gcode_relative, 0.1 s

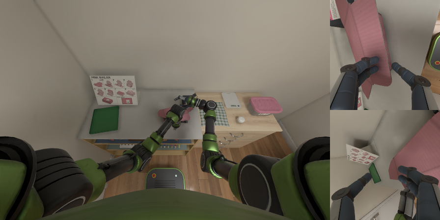R 618 -107 1117, 36 69 -62, -25 -57 -78, 58, tips 0 -38 146, 12 37 147, -12 37 147. L 510 -83 993, 44 -3 -90, -90 6 -44, 28, tips 0 23 146, 12 -21 146, -12 -22 147. Base. Head 0 57. Camera 104 -1 1817, 54 0 -84, 0 -100 0

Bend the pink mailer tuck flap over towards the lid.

T1 G91 G1 X0.4 Y0.0 Z0.4 A0.0 B0.0 C0.0 S57.4
T2 G91 G1 X0.0 Y0.0 Z0.0 A0.0 B0.0 C0.0 S26.9
